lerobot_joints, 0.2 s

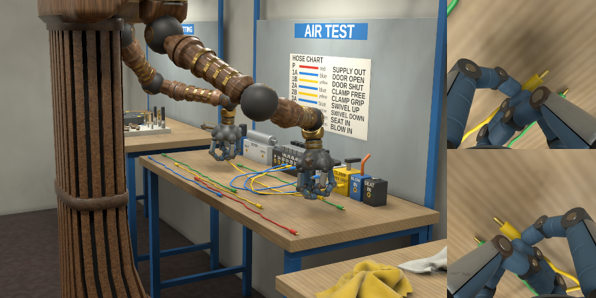R joints 76 68 -110 107 54 -85 -50, 557 -462 39, 0 -18 -98, 2 98 -18, 0, tips 0 35 115, 11 1 157, 0 -7 139, -11 1 157. L joints 56 61 -109 112 51 -94 -27, 551 234 39, 0 17 -99, 0 99 17, 0, tips 0 -35 115, 12 -2 157, 0 6 140, -12 -2 157. Torso joints 465. Base. Camera -643 -2087 628, 45 87 -20, 89 -46 0
{"right_j1.pos": 76.4, "right_j2.pos": 67.6, "right_j3.pos": -110.4, "right_j4.pos": 107.3, "right_j5.pos": 54.0, "right_j6.pos": -85.1, "right_j7.pos": -49.7, "right_grip.pos": 0, "right_thumb_x.pos": 0.0, "right_thumb_y.pos": 34.6, "right_thumb_z.pos": 115.0, "right_index_x.pos": 11.4, "right_index_y.pos": 1.3, "right_index_z.pos": 156.9, "right_middle_x.pos": 0.5, "right_middle_y.pos": -6.9, "right_middle_z.pos": 139.3, "right_ring_x.pos": -11.2, "right_ring_y.pos": 1.3, "right_ring_z.pos": 156.9, "left_j1.pos": 55.8, "left_j2.pos": 60.6, "left_j3.pos": -108.8, "left_j4.pos": 112.4, "left_j5.pos": 50.9, "left_j6.pos": -94.4, "left_j7.pos": -27.3, "left_grip.pos": 0, "left_thumb_x.pos": 0.0, "left_thumb_y.pos": -35.2, "left_thumb_z.pos": 115.3, "left_index_x.pos": 11.6, "left_index_y.pos": -2.2, "left_index_z.pos": 156.6, "left_middle_x.pos": 0.0, "left_middle_y.pos": 6.4, "left_middle_z.pos": 139.5, "left_ring_x.pos": -11.5, "left_ring_y.pos": -2.5, "left_ring_z.pos": 156.6, "t1.pos": 465.3, "forward.pos": 0.0, "left.pos": 0.0, "turn_left.pos": 0.0}

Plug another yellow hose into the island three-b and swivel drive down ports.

{"right_j1.pos": 77.3, "right_j2.pos": 67.7, "right_j3.pos": -110.8, "right_j4.pos": 108.5, "right_j5.pos": 53.9, "right_j6.pos": -85.3, "right_j7.pos": -49.4, "right_grip.pos": 0, "right_thumb_x.pos": 0.0, "right_thumb_y.pos": 34.1, "right_thumb_z.pos": 119.5, "right_index_x.pos": 3.7, "right_index_y.pos": 0.9, "right_index_z.pos": 150.8, "right_middle_x.pos": 0.5, "right_middle_y.pos": -12.4, "right_middle_z.pos": 131.2, "right_ring_x.pos": -3.5, "right_ring_y.pos": 0.8, "right_ring_z.pos": 150.8, "left_j1.pos": 56.4, "left_j2.pos": 60.6, "left_j3.pos": -109.1, "left_j4.pos": 113.6, "left_j5.pos": 50.7, "left_j6.pos": -94.8, "left_j7.pos": -26.7, "left_grip.pos": 0, "left_thumb_x.pos": 0.0, "left_thumb_y.pos": -34.5, "left_thumb_z.pos": 121.5, "left_index_x.pos": 4.8, "left_index_y.pos": -1.8, "left_index_z.pos": 151.6, "left_middle_x.pos": 0.0, "left_middle_y.pos": 12.0, "left_middle_z.pos": 131.7, "left_ring_x.pos": -5.7, "left_ring_y.pos": -1.9, "left_ring_z.pos": 152.6, "t1.pos": 465.3, "forward.pos": -0.1, "left.pos": 0.0, "turn_left.pos": 0.0}
